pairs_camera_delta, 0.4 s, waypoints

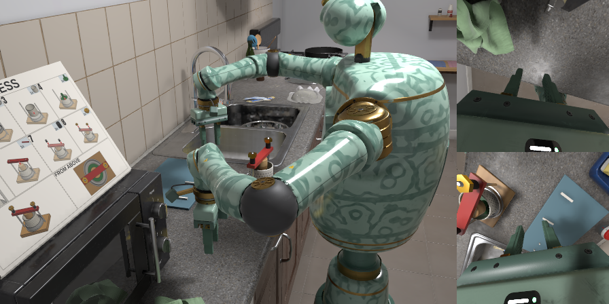R -59 -32 1464, 4 92 39, -89 21 -40, 38. L -41 216 1054, 3 92 39, 20 -39 90, 41. Base. Camera 726, -4 -92 -39

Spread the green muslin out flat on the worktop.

R: position x=+0 y=+0 z=+0 | L: position x=-31 y=+91 z=-53 rotation rx=-0.8 ry=-19.7 rz=-8.2 | base forward=+0 left=+0 turn_left=+0.0
